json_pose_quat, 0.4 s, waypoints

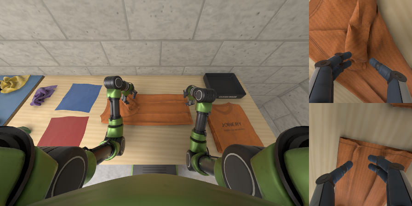R 519 -232 98, 21 0 -98, -93 -31 -20, 36, tips 0 -27 146, 12 26 147, -12 25 147. L 533 180 80, -2 4 -100, 69 -72 -5, 42, tips 0 30 146, 12 -29 147, -12 -29 147. Base. Head 0 58. Camera 102 0 721, 53 0 -85, 0 -100 0
{"right": {"position": [0.519, -0.232, 0.098], "rotation": [0.061, -0.805, 0.584, -0.084], "gripper": 0.036, "thumb": [0.000, -0.027, 0.146], "index": [0.012, 0.026, 0.147], "middle": [-0.012, 0.025, 0.147]}, "left": {"position": [0.533, 0.180, 0.080], "rotation": [0.025, -0.928, -0.372, 0.002], "gripper": 0.042, "thumb": [0.000, 0.030, 0.146], "index": [0.012, -0.029, 0.147], "middle": [-0.012, -0.029, 0.147]}, "base": [0.000, 0.000, 0.000], "head": [0.000, 1.011]}

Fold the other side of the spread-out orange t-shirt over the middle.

{"right": {"position": [0.518, -0.232, 0.097], "rotation": [0.063, -0.804, 0.586, -0.085], "thumb": [0.000, -0.026, 0.146], "index": [0.012, 0.025, 0.147]}, "left": {"position": [0.548, 0.177, 0.042], "rotation": [0.104, -0.918, -0.381, 0.043], "gripper": 0.041}}
